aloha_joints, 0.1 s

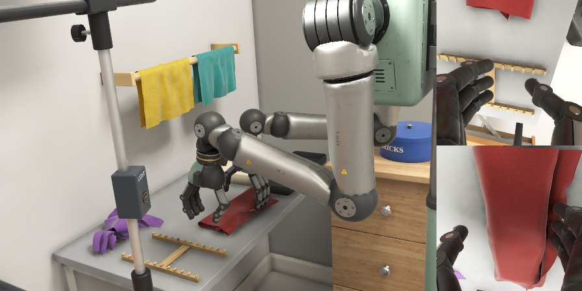R joints 6 2 -32 101 -11 -94 -136, 476 -26 804, 21 1 -98, -98 2 -21, 108, tips 0 -64 145, 23 62 147, 0 62 147, -23 62 147. L joints -8 -3 1 123 -11 -105 9, 435 219 862, 17 0 -98, -98 -2 -17, 39, tips 0 29 145, 23 -28 146, 0 -28 146, -23 -28 147. Torso joints 802. Base. Camera -245 1092 1393, 55 -78 -31, -83 -55 -9
[-0.133, -0.051, 0.018, 2.140, -0.186, -1.833, 0.166, 0.31, 0.000, 0.029, 0.145, 0.023, -0.028, 0.146, 0.000, -0.028, 0.146, -0.023, -0.028, 0.147, 0.108, 0.042, -0.561, 1.756, -0.190, -1.634, -2.369, 0.86, 0.000, -0.064, 0.145, 0.023, 0.062, 0.147, 0.000, 0.062, 0.147, -0.023, 0.062, 0.147, 0.802, 0.000, 0.000, 0.000]

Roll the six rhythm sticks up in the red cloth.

[-0.134, -0.051, 0.018, 2.140, -0.186, -1.833, 0.166, 0.31, 0.000, 0.029, 0.145, 0.023, -0.028, 0.146, 0.000, -0.028, 0.146, -0.023, -0.028, 0.146, 0.113, 0.043, -0.574, 1.739, -0.188, -1.620, -2.358, 0.86, 0.000, -0.064, 0.145, 0.023, 0.062, 0.147, 0.000, 0.062, 0.147, -0.023, 0.062, 0.147, 0.802, 0.000, 0.000, 0.000]
